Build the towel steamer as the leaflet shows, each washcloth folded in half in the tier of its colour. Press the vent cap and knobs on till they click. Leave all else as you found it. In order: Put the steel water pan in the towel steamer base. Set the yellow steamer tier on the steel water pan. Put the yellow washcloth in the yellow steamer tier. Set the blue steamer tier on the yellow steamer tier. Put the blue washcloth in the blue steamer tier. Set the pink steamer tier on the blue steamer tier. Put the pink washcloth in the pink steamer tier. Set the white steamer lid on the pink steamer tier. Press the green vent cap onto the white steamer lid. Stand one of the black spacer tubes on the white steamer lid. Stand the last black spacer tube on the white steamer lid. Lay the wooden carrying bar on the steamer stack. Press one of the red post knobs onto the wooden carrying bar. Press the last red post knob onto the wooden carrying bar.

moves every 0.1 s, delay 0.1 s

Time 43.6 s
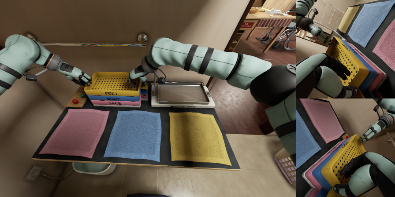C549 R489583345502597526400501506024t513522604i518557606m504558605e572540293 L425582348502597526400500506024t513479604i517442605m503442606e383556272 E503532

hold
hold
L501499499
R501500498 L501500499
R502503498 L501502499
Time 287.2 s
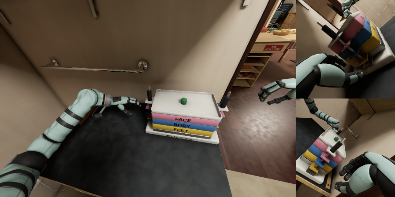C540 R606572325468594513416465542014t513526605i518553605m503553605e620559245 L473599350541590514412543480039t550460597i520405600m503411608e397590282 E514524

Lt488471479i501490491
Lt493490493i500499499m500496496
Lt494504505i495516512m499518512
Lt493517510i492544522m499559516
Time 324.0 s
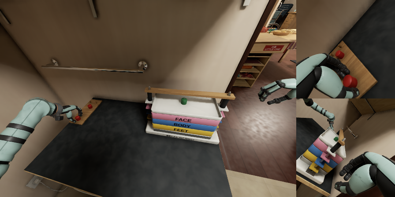C540 R606572325468594513416465542014t513526605i518553605m503553605e621559245 L390614354500600500476500403030t513482605i518439605m504440606e378586260 E514524

Lt500495500i500505500m500506500
Lt499495500i500505500m500506500
Lt499500500i500506500m500502500
Lt500498499i500502500m500502499
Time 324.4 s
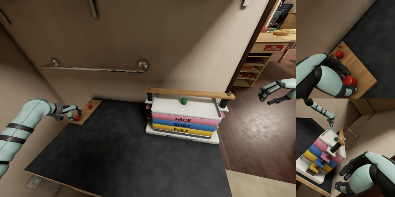C540 R606572325468594513416465542014t513526605i518553605m503553605e621559245 L390614354500600500476500403020t513477605i518444606m504445606e378586260 E514524

Lt500493498i500503499m500503498
Lt501488497i500504498m500504498
Lt501486496i500506498m500505498
hold
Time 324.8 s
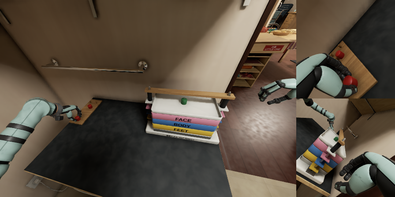C540 R606572325468594513416465542014t513526605i518553605m503553605e621559245 L390614354500600500476500403018t513477605i518446605m504446605e378586260 E514524

hold
Lt500492498i499504499m500504499
hold
hold
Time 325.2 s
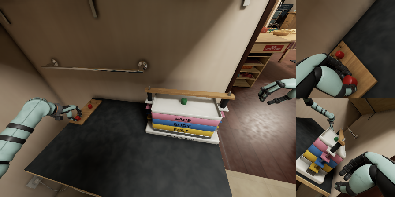C540 R606572325468594513416465542014t513526605i518553605m503553605e621559245 L390614354500600500476500403017t513476604i518446605m504446606e378586260 E514524

hold
hold
L500491499
L501482499499501500500
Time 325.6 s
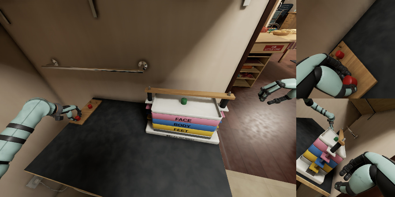C540 R606572325468594513416465542014t513526605i518553605m503553605e621559245 L390613354500600500476500403017t513476604i517446605m503446606e378585260 E514524

L506473496499502501500
L512469491500503501500e496488502
L520472487500505500500
L525476485500506499500t501490497i500506498m500505498
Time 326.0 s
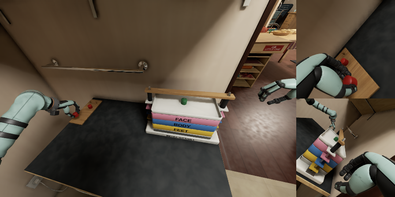C540 R606572325468594513416465542014t513526605i518553605m503553605e621560245 L394603352499600500473500404017t513476604i517446605m503446606e376581261 E514524

L528478486500505499500t501489497
L529477489500504500500t501488497
L530477491500503500500
L530477492500503499500t500488497
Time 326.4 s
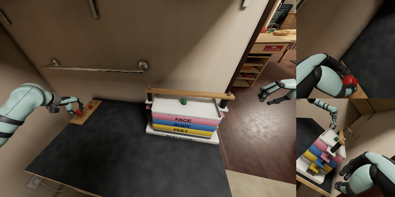C540 R606572325468594513416465542014t513526605i518553605m503553605e621560246 L407594347499600500466500406017t513476604i517446605m503446605e374575260 E514524

L530476493e502485513
L530477493499502499500e503484515
L530477494500503500500e503483515
L530477494e504482515
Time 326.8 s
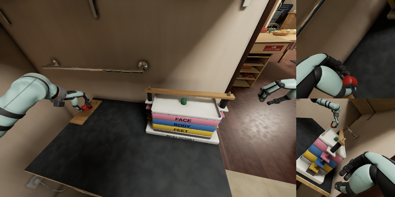C540 R606572325468594513416465542014t513526605i518553605m503553605e621559245 L420584344499600500463499407017t513476605i517446605m503446605e373568264 E514524

L530476493500502499500e505481515
L530476493500503499500e507481517
L530477493e509484518
L529477494500502499500
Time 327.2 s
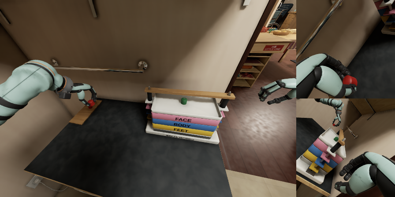C540 R606572325468594513416465542014t513526605i518553605m503553605e621559245 L433575341499600500460499409017t513476605i517446605m503446605e375559270 E514524

L530477493500503499500
L531479492500503499500
L532481492500503500500
L533484492500503500500
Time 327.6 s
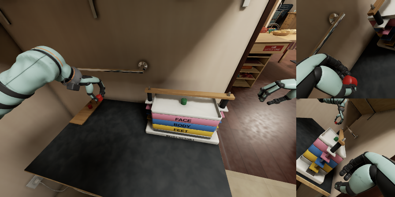C540 R606572325468594513416465542014t513526605i518553605m503553605e620560245 L447566339499600500456499410017t513476605i517446605m503446605e380552278 E514524

L534487491500503499500
L535490490500504499500e523502525
L535491489500504499500
L536492489500503499500
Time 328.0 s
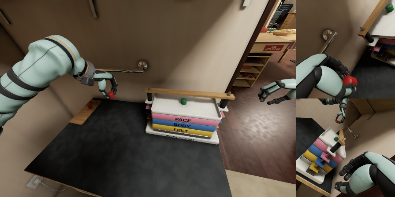C540 R606572325468594513416465542014t513526605i518553605m503553605e620559245 L462561335499600499452499412017t513476605i517446605m503446605e388550288 E514524

L536493489500503499500
L535493489500504500500
L535493490500504500500
L535492490500504499500e530499519
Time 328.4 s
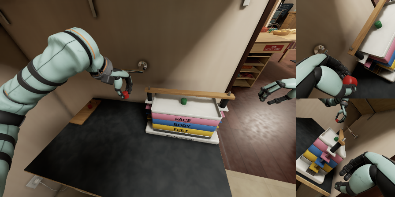C540 R606572325468594513416465542014t513526605i518553605m503553605e620559245 L478559330499600499447499415017t513476605i517446605m503446605e398547297 E514524

L535492489501504499500e530499517
L535493489501504499500t500490498i500505499e531497515
L535493489500504499500t500489497i500506498e533496514
L535493489500503500500e534496513
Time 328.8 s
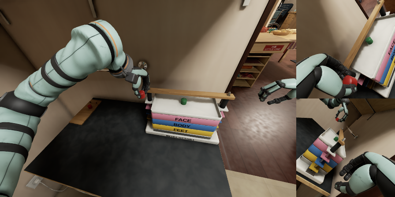C540 R606572325468594513416465542014t513526605i518553605m503553605e620559245 L494556326499600500442500418017t513476605i518446605m503446605e411545304 E514524

L535493490500503500500t500490497i500505499
L535493491500504499500t500491498i500504499m500504499
L535494492500504499500t500492498
L535494494500503499500t500491498
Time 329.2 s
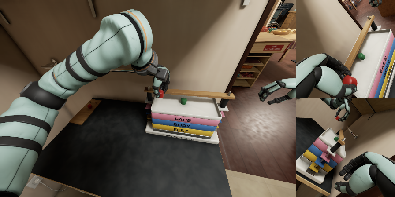C540 R605572325468594513416465542014t513526605i518553605m503553605e620559245 L509553322499600500438499421017t513476605i518446605m503446606e426541308 E514524

L536496496500503499500t500489497i499505498
L536497498501503499500t500488496i499506498m501505498e537505503
L536498500501503499500e537507501
L536498502500503499500e537506499
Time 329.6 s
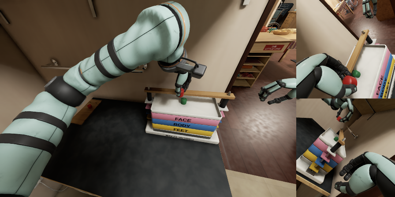C540 R605572325468594513416465542014t513526605i518553605m503553605e620559245 L526552321499600500435499424017t513476605i517446605m503446606e441540310 E514524

L535498502500503499500t500488497
L535498501501503499500
L535498501501503499500
L536498502501503499500
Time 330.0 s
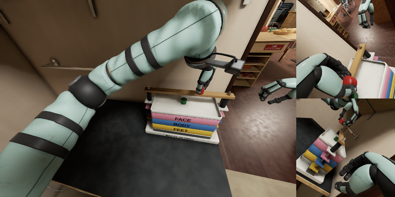C540 R605572325468594513416465542014t513526605i518553605m503553605e620559245 L542552322499600499431499427017t513476604i517446605m504446606e457540308 E514524

L536498502501503499500
L535499502501503499500
L534501505500503499500
L533503507500504499500
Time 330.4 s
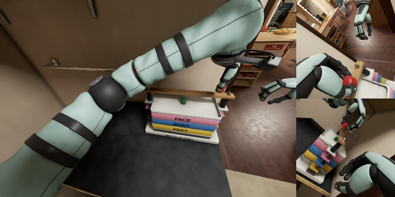C540 R605572325468594513416465542014t513526605i518553605m503553605e620559245 L559552323499600499428499431017t512476605i517446605m504446606e472539303 E514524

L526504507501504499500
L517503506501503499500
L508501504501502499500
hold
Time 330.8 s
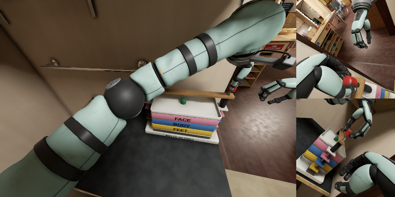C540 R605572325468594513416465542014t513526605i518553605m503553605e620559245 L569555326499600499425498434017t512476605i517446605m504446606e484538297 E514524

Lt501492498i500504500m500504499
hold
Li500504499
hold
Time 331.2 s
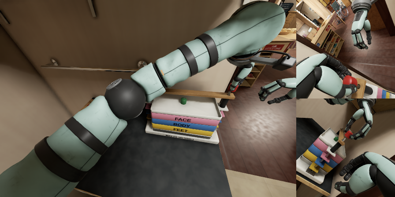C540 R605572325468594513416465542014t513526605i518553605m503553605e620559245 L570555326499600500424499435017t513476605i517446606m504446606e484538296 E514524

L497498499
L496498499
hold
hold
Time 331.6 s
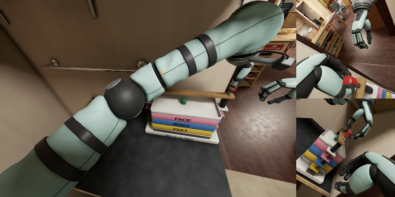C540 R605572325468594513416465542014t513526605i518553605m503553605e620559245 L569555326499600500424499435017t513476605i517446605m504446606e484538297 E514524

hold
L498500498
L498502499
L498503499500500501500
L498504499
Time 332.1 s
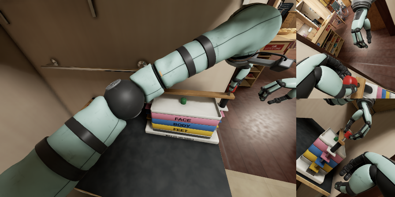C540 R605572325468594513416465542014t513526605i518553605m503553605e620559245 L569556326499600500424499435017t513476605i517446605m504446606e484539297 E514524

L498503498
L498503498
L498503499
L498503499
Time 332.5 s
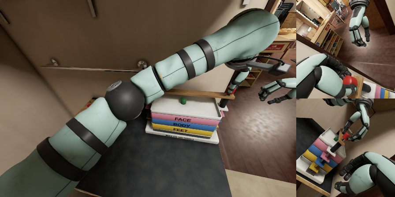C540 R605572325468594513416465542014t513526605i518553605m503553605e620559245 L569558326498600500424499435017t513476605i517446605m504446606e484540297 E514524

L499503499
L499503499
L498502498
hold
